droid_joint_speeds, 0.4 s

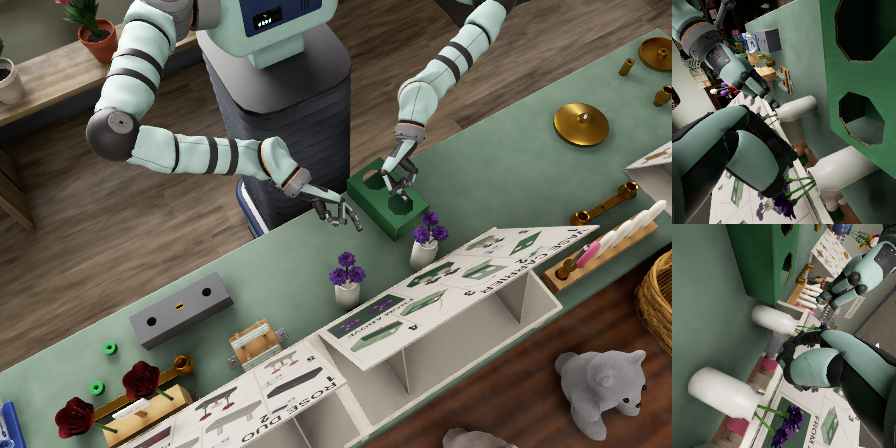R joints 81 58 -102 118 7 -56 55, 530 -132 991, 82 -24 -53, 29 96 1, 0, tips 28 65 79, 24 93 102, 5 34 54. L joints 67 50 -77 109 26 -36 8, 534 39 1002, 82 -3 -57, 3 100 0, 0, tips 18 -37 68, 15 -40 105, 5 -37 63. Torso joints 316. Base. Camera 969 -357 1962, -42 22 -88, 50 87 -2

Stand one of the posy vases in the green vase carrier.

[-0.01, 0.05, -0.02, -0.05, -0.17, 0.16, -0.05, 1.00, 0.000, 0.000, 0.000, 0.000, 0.000, 0.000, 0.000, 0.000, 0.000, -0.01, -0.06, -0.01, -0.10, -0.07, 0.08, -0.06, 1.00, 0.000, 0.000, 0.000, 0.000, 0.000, 0.000, 0.000, 0.000, 0.000, 0.000, 0.000, 0.000, 0.000]
